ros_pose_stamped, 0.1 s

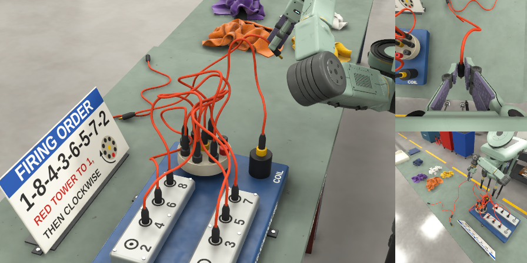R 538 -6 279, 44 6 -90, 15 -99 0, 15. Base. Camera 144 1297 911, 36 -74 -57, -90 -43 0
pose: {position: {x: 0.5384, y: -0.0060, z: 0.2788}, orientation: {x: -0.971, y: -0.072, z: -0.226, w: 0.015}}
gripper: {position: 0.0149}
base: {forward: 0.0000, left: 0.0000, turn_left: 0.000}

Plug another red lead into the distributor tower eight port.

pose: {position: {x: 0.5385, y: -0.0062, z: 0.2790}, orientation: {x: -0.971, y: -0.072, z: -0.226, w: 0.015}}
gripper: {position: 0.0000}
base: {forward: -0.0001, left: 0.0000, turn_left: 0.000}
